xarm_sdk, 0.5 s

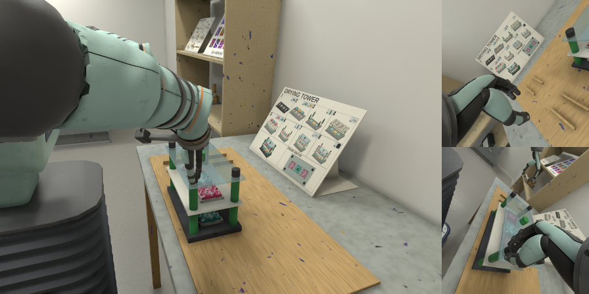R 376 -204 171, 2 1 -100, 45 89 2, 11, tips 12 27 104, 20 51 105, 5 51 105. L 439 234 211, 1 0 -100, -98 19 -1, 37, tips 12 -14 104, 20 -64 105, 5 -64 105. Base. Camera 228 -714 450, 35 86 -37, 93 -37 3
right.set_servo_cartesian([376.0, -204.0, 171.4, 179.1, 0.8, 152.9])
right.set_gripper_position(121)
right.move_thumb(12.4, 27.1, 104.2)
right.move_index(19.9, 51.1, 105.5)
right.move_middle(4.5, 51.1, 105.0)
left.set_servo_cartesian([438.6, 233.9, 210.9, -179.6, 0.0, -100.7])
left.set_gripper_position(388)
left.move_thumb(12.2, -14.4, 104.4)
left.move_index(20.1, -63.8, 105.5)
left.move_middle(5.1, -63.8, 104.8)
base.move(0.0, 0.0, 0.0)

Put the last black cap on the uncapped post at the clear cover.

right.set_servo_cartesian([376.1, -203.8, 172.2, 179.1, 0.8, 152.9])
right.set_gripper_position(145)
right.move_thumb(12.3, 25.5, 104.4)
right.move_index(19.9, 53.0, 105.6)
right.move_middle(4.5, 52.8, 105.2)
left.set_servo_cartesian([438.5, 234.1, 210.9, -179.6, -0.1, -100.7])
left.set_gripper_position(389)
left.move_thumb(12.3, -14.4, 104.4)
left.move_index(20.0, -63.4, 105.4)
left.move_middle(5.1, -63.9, 104.8)
base.move(0.1, 0.0, 0.0)
